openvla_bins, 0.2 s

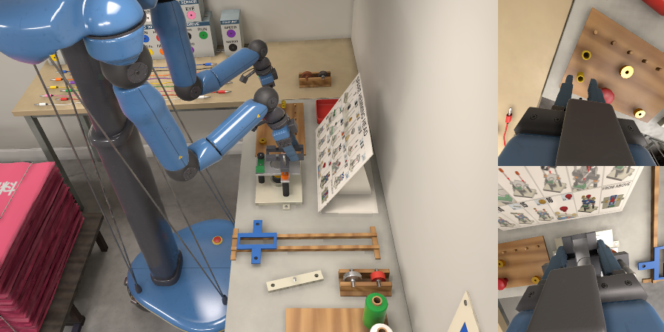R 147 -51 1500, 43 66 61, -5 70 -72, 60. L 90 -287 1867, 26 67 70, 21 67 -71, 32. Base. Camera 1175, -9 -71 -69

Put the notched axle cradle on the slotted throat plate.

129 138 138 129 128 128 130 128 128 128 128 128 128 86 128 128 128
